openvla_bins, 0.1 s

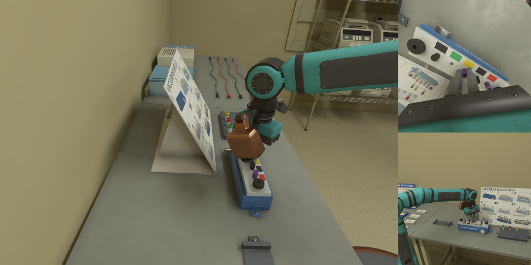R 143 66 661, -6 85 52, 72 40 -57, 12. Base. Camera 468, 6 -85 -52

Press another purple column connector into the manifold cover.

128 128 128 128 128 128 1 128 128 128
